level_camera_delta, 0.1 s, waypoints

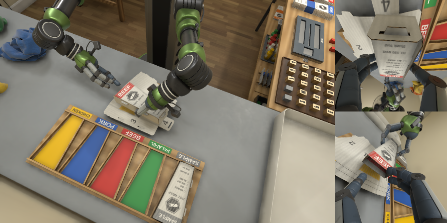R -171 548 377, 73 27 -62, -22 -78 -59, 46, tips 0 -64 144, 12 -1 140, -12 0 141. L -35 563 308, -38 88 28, -63 -2 -77, 60, tips 0 42 145, 12 -35 146, -12 -35 146. Base. Camera 676, 6 89 44, 100 -7 0

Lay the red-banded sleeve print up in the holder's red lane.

R490498513496503501501t500500500i500500500m500500500 L493487496486519488486t500480497i500517497m500517497 B500500500
